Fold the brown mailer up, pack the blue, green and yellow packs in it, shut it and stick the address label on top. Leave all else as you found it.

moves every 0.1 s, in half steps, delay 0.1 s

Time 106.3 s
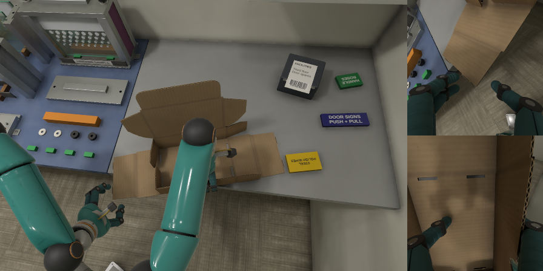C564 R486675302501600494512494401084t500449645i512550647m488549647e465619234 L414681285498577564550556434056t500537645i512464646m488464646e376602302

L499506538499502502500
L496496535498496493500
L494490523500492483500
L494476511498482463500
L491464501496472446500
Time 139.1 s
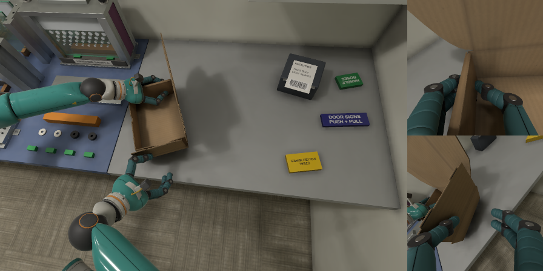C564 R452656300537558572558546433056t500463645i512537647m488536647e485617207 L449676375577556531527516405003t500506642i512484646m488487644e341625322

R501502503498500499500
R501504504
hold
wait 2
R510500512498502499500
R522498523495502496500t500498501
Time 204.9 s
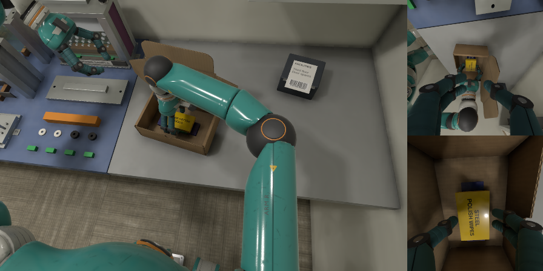C564 R462667344500600500465500406061t500460645i512538646m488538646e521609297 L419622364556581483531498595030t500524645i512477647m488477646e349592311

R498434493
R496432492
R498450493
R499472497
R500490500
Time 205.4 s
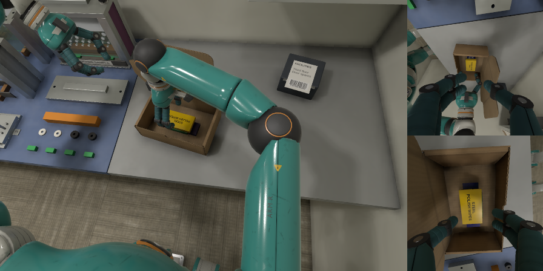C564 R462653342500600500465500406061t500460645i512538646m488538646e521601297 L419622364556581483531498595030t500524645i512477647m488477646e349592311

hold
hold
R513494494501500503500t500506500i500494500m500494500
R529486485504500508500t500512500i500488500m500488500
R550474473505500515500t500512500i500488500m500488500
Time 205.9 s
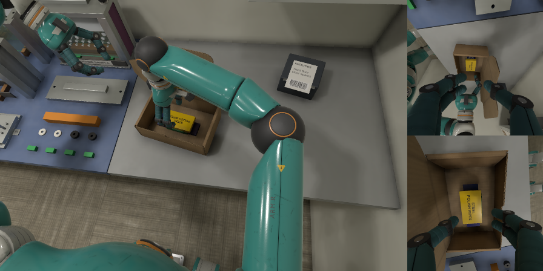C564 R465651340498600501465500406051t500466645i512533646m488533646e526601296 L419622364556581483531498595030t500524645i512477647m488477646e349592311

R568466465508500520500t500505500i500497500m500497500
R579460465509502522500t500505499i500497500m500497500
R582454466509502522500t500503500i500497500m500497500
R582448474509500522500t500504500i500496500m500495500 L504502506
R581442482509500522500t500501500i500499500m500499500 L507502515
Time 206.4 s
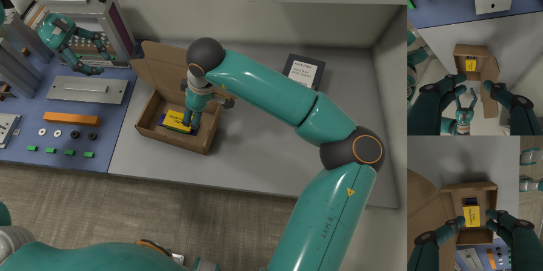C564 R485639332477597511464502407034t500474645i512525646m488525646e556600281 L419622364557581483531498595030t500524645i512477647m488477646e350592311

R580440491509502522500t500508498i500495499m500494499 L514504526
R577440498508502524500t500502500i500499500m500499500 L518506534
R572452513508500524500t500506499i500495499m500495499 L523510536
R564466529509500522500t500497502i500500501m500501501 L526514535
R549488552509500522500t500497501 L529518532
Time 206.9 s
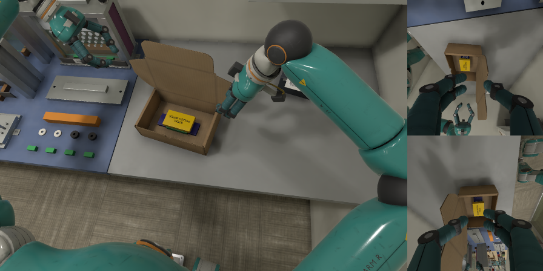C564 R506625335455587520463502407026t500478645i512522646m488522646e571601266 L425625373556581483531498595030t500524645i512477647m488477646e359594317

R533506567510502520500 L527518525
R521512559507502515500 L521516518
R512508538505500508500 L513510511
R506504519503500503500 L507504505
hold
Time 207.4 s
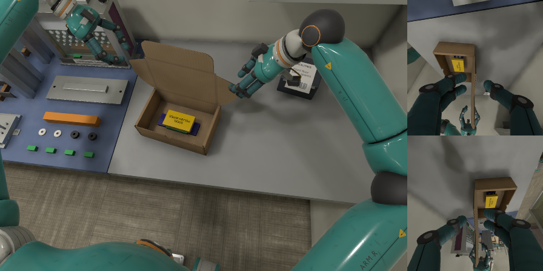C564 R510626347446581524463502407030t500476646i512523647m488523647e570605269 L429628377556581483531498595030t500524645i512477647m488477646e366595320

hold
R500500500
Rt500504500i500495500m500495500 L500502500t500496500i500505500m500504500
R496506501t500505500m500494500 L504506499500502500500
R490512503t500505500i500494500m500494500 L509512499t500495500i500505500m500505500
R487522506t500505500i500494500m500494500 L516520497t500495500i500505500m500505500
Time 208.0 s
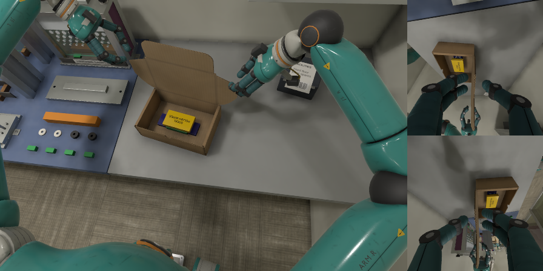C564 R509628347446581524463502407019t500481646i512517647m488517647e570606269 L431630377556581483532498595021t500519645i512482647m488481646e366596321

R483528507t500505500i500494500m500494500 L521528495t500496500i500505500m500505500
R480532508t500505500i500494500m500494500 L524530494t500495500i500505500m500505500
R480530508t500505500i500494500m500494500 L521530495t500496500i500505500m500505500
R485522507t500505500i500494500m500494500 L517522495t500496500i500506500m500505500
R490514505t500505500i500494500m500494500 L510514495t500495500i500506500m500505500
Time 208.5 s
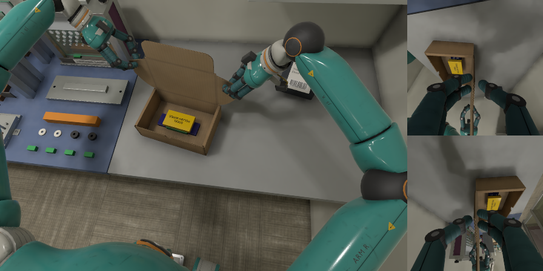C564 R505635349447581524463502407005t500488646i512510647m488510647e568610271 L436637375556581482532498595008t500513645i512488647m488488647e366599321

R495506502t500505500i500494500m500494500 L505508498i500506500m500505500
R498502499500502500500t500503500i500499499m500496499 Lt500495500i500506500m500505500
R499502497497508501500t500509495i500492496m500492496 L499500497497494501500t500500501i500501499m500505500
R496502494491516501500t500519489i500485492m500485492 L498500493494484504500t500495498i500505498m500503499
R493500489485526501500t500525484i500480489m500480488e505484493 L498500487490472509500t500485492i500512494m500510495
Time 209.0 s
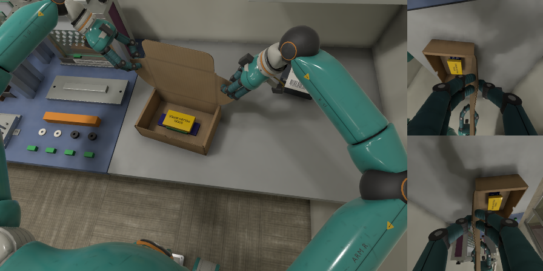C564 R504636349448581525457499410000t500491645i512506646m488506647e568609271 L436637374556581484527501596000t500510646i512493647m488493647e365599321

R490500486481536500500i500481490m500480489e503476492 L498500482485462512500t500476486i500518491m500516491e478476486
R486498484478544501500t500524486 L499498478483458513500t500475485i500518490m500519490e476472483
R484498486478548503500 L502498477483454513500i500518491m500519490e478482486
R481498487478548503500 L504498478481452512500e483484488
R479498488478550503500 L508498477481450512500i500517491
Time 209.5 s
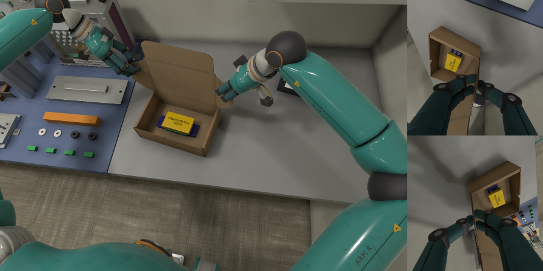C564 R501636345457586528425483436000t500492644i512505646m488506646e569604270 L436637369551586493485517598000t500508645i512496646m488493646e358593316

R476500489480550503500 L510500478481450510500
R476500491482548504500 L512500479484452509500
R481500493484538503500 L512502483487462506500
R486502497489524502500 L510502489490474505500
R490502498495512502500
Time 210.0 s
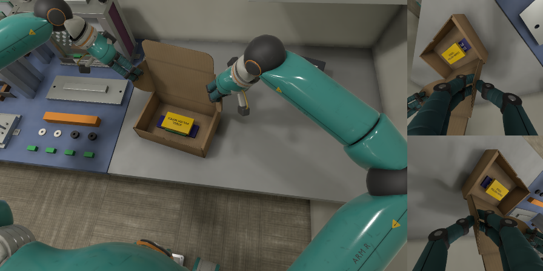C564 R497635343466589530407474472000t500492644i512506647m488506646e566600272 L438637365546589501448526581000t500508644i512495647m488494646e356589314

L503502497497498501500
hold
Li500519490
Rt500517491i500485492m500485493 L503502499t500482490i500515492m500514493
R489498500496500501500t500506497i500495498m500495498 L506500494497500501500t500494497i500505498m500505498
R481494500493502502500t500499500i500501500m500501500 L511496487495500502500t500501500i500499500m500499500
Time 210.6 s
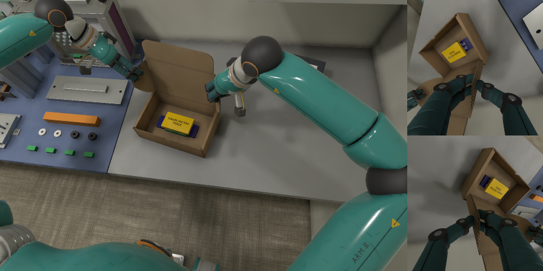C564 R496635343466589531407474475000t500492644i512506647m488506646e566600272 L438637365545589501446526580000t500508644i512494647m488493646e356589314

R471490498492502504500t500498500i500502500m500502500 L518490479492500504500t500502500i500498500m500498500
R465486498492504504500t500498499i500503499m500504500 L526486475490498503500t500502499i500497499m500496500
R463486502493502502500t500499499i500504499m500505500 L530486475492500504500t500502499i500497499m500495500
R462488505495500502500t500490499i500514499m500514500 L531490479496500501500t500510499i500486499m500487501
R463490508t500481499i500520499m500521501 L532490482t500519499i500477498m500480501
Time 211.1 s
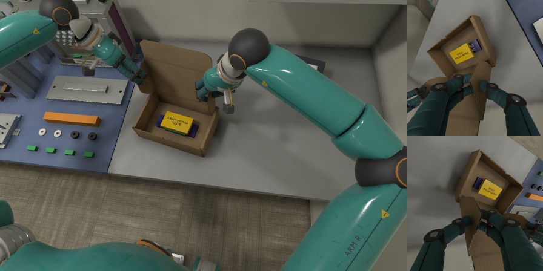C564 R488633342466591525407470480016t500480646i512514647m488512646e560598277 L444634359543590496443530577016t500520646i512486647m488488646e360587315

R470488506t500475498i500528498m500523501 L529488485500502500500t500525498i500475498m500477501
R484474503t500479498i500517500 L513474492t500521497i500483499
R499462497t500486498i500507500m500509500 L499462497t500514498i500493501
R510456495t500494499 L490456503t500506499i500499501
R517456495504496499500t500500499 L485456507501504498500t500500501i500501501
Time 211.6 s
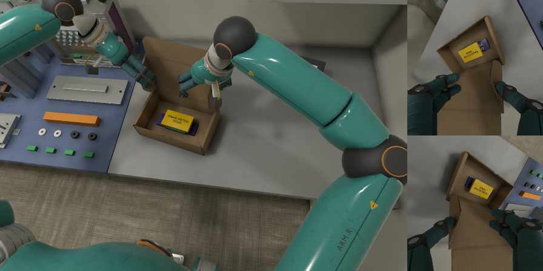C564 R485627343465590525407470480067t500451644i512537646m488534647e557594279 L447628357543590496444530577067t500549643i512463646m488466647e362584315

R528468499514480497500t500504501 L479468518511520493500t500496501e492490493
R542480502524462492500t500510502 L469482532525540490500t500490502e483504494
R557494506539442486500t500510502 L464494542540560485500t500490502e472522494
R563506508549428482500t500508501 L459504549550572480500t500492501e468530495
R562510510554424479500 L461510550552576479500
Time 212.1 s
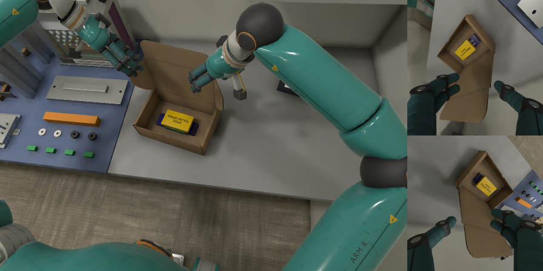C564 R498621344461585535423490437057t500461645i512536646m488535647e567597271 L438622366552585500485510598057t500539646i512464647m488465647e357587314

R555516511553426483500t500502500 L466516547551574476500
R541532515546428495500 L481532540540570472500
R526546518538434505500 L495546530525566471500
R515546516531448509500 L503546522516554474500
R509534512520462509500 L503532516509538480500
